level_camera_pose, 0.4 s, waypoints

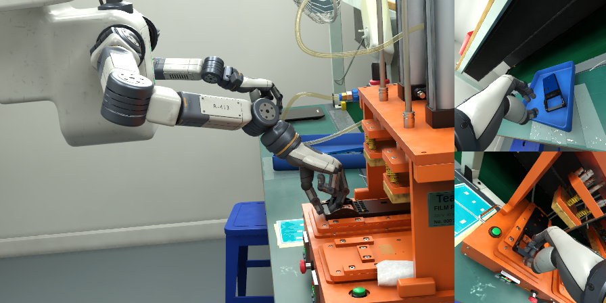R 144 494 1399, 5 100 -8, 100 -5 3, 7, tips 16 35 124, 24 57 125, 7 57 125, -10 43 56, -22 41 51. L 84 460 2163, 31 94 13, -87 33 -35, 20, tips 15 -29 125, 24 -65 126, 6 -64 125, -10 -40 66, -21 -39 60. Camera 630, -3 25 97, 99 10 0
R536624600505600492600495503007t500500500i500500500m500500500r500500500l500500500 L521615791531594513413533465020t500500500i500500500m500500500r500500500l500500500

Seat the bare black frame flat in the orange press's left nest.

R536624600505600495600495502000t502521492i498491497m499489494r500499500 L521615791531594513412533466020r500500499
